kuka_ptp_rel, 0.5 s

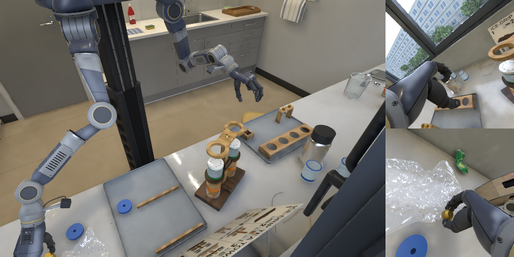R joints 36 40 75 46 -8 -41 -61, 345 -658 49, 0 0 -100, 69 -72 0, 24, tips 15 26 125, 24 64 126, 7 65 126, -9 41 63, -21 39 57. L joints 69 19 -79 111 3 -53 19, 542 199 312, 42 -1 -91, -91 2 -42, 72, tips 15 -3 125, 24 -90 125, 6 -90 125, -10 -40 66, -22 -39 59. Torso joints 779. Base. Camera 872 -546 800, -51 58 -64, 76 65 -1

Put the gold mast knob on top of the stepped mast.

R: PTP_REL {A1 -4.13, A2 0.80, A3 0.50, A4 8.32, A5 -1.48, A6 -6.29, A7 2.84}
R: GRIP(9.3)
L: GRIP(73.1)
